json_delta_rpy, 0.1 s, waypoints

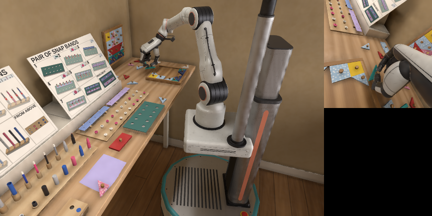R 452 -413 58, 5 1 -100, 87 50 5, 0, tips 24 50 154, 26 80 157, 9 62 98, -14 58 88, -30 57 79. Base. Camera 192 991 640, 10 -84 -54, -99 -12 0

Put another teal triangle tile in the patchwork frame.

{"arm": {"position": {"x": -91.9, "y": 14.7, "z": -1.7}, "rotation": {"roll": 0.4, "pitch": 0.5, "yaw": -1.5}, "thumb": {"thumb_x": 0.5, "thumb_y": 0.9, "thumb_z": -0.1}, "index": {"index_x": 0.1, "index_y": -1.2, "index_z": -0.5}, "middle": {"middle_x": -0.1, "middle_y": 0.0, "middle_z": 0.6}, "ring": {"ring_x": -0.1, "ring_y": -0.3, "ring_z": 0.7}, "little": {"little_x": 0.9, "little_y": -0.1, "little_z": 0.6}}, "base": {"forward": -0.1, "left": -0.1, "turn_left": 0.0}}
